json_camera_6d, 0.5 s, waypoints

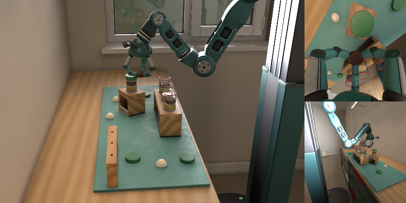R -49 -108 1483, -1 91 41, 95 -12 29, 33, tips 0 -24 136, 21 12 136, -21 12 136. Base. Camera 703, 0 -92 -40
{"arm": {"position": [-0.049, -0.108, 1.483], "rotation": [-0.317, -0.391, 0.864, 0.948, -0.120, 0.293], "gripper": 0.033, "thumb": [0.000, -0.024, 0.136], "index": [0.021, 0.012, 0.136], "middle": [-0.021, 0.012, 0.136]}, "base": [0.000, 0.000, 0.000]}

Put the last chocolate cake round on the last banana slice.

{"arm": {"position": [0.054, -0.087, 1.438], "rotation": [-0.395, -0.375, 0.839, 0.919, -0.154, 0.364], "gripper": 0.018, "thumb": [0.000, -0.022, 0.135], "index": [0.019, 0.009, 0.134], "middle": [-0.019, 0.009, 0.134]}, "base": [0.000, 0.000, 0.000]}
